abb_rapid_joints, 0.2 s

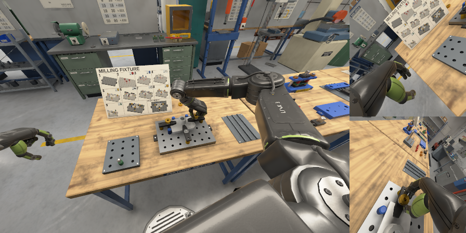R joints 91 42 -105 92 73 -110 153, 476 -324 90, 0 -2 -100, -25 -97 2, 19, tips 8 29 123, 23 66 125, 6 61 123, -10 43 56, -22 41 51. L joints 96 75 -97 106 87 -52 6, 489 333 162, -1 0 -100, -90 43 1, 39, tips 15 -20 124, 24 -74 125, 6 -74 125, -10 -40 66, -21 -39 59. Torso joints 461. Base. Head -23 46. Camera 94 -30 571, 64 -27 -72, -39 -92 0
T_ROB_R: MoveAbsJ [90.5,42.3,-104.7,91.6,73.0,-109.7,153.0], vmax, fine, tool0;
T_ROB_R: g_MoveTo 19.3;
T_ROB_R: Set_thumb [8.2,29.4,123.1];
T_ROB_R: Set_index [23.3,66.0,125.4];
T_ROB_R: Set_middle [6.1,61.2,123.2];
T_ROB_R: Set_ring [-10.1,42.5,56.1];
T_ROB_R: Set_little [-21.7,41.5,51.0];
T_ROB_L: MoveAbsJ [95.8,75.4,-97.0,105.7,87.4,-51.8,6.5], vmax, fine, tool0;
T_ROB_L: g_MoveTo 39.4;
T_ROB_L: Set_thumb [15.5,-19.7,124.1];
T_ROB_L: Set_index [23.7,-74.1,124.9];
T_ROB_L: Set_middle [6.4,-74.1,125.0];
T_ROB_L: Set_ring [-9.6,-40.3,66.1];
T_ROB_L: Set_little [-21.4,-39.1,59.2];
Set_torso [460.7];
Set_base [0.0,0.0,0.0];
Set_head [-23.0,46.1];

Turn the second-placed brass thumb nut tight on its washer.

T_ROB_R: MoveAbsJ [90.6,42.9,-105.0,93.1,71.6,-108.9,151.2], vmax, fine, tool0;
T_ROB_R: g_MoveTo 4.0;
T_ROB_R: Set_thumb [21.9,40.6,120.6];
T_ROB_R: Set_index [21.6,56.4,122.5];
T_ROB_R: Set_middle [5.7,60.3,123.4];
T_ROB_R: Set_ring [-10.2,42.8,55.7];
T_ROB_R: Set_little [-21.0,40.6,51.8];
T_ROB_L: MoveAbsJ [95.7,75.3,-97.0,105.7,87.4,-51.7,6.5], vmax, fine, tool0;
T_ROB_L: Set_thumb [15.3,-19.8,124.1];
T_ROB_L: Set_middle [5.7,-74.5,124.8];
T_ROB_L: Set_little [-21.0,-39.0,58.8];
Set_base [-0.2,0.0,0.0];
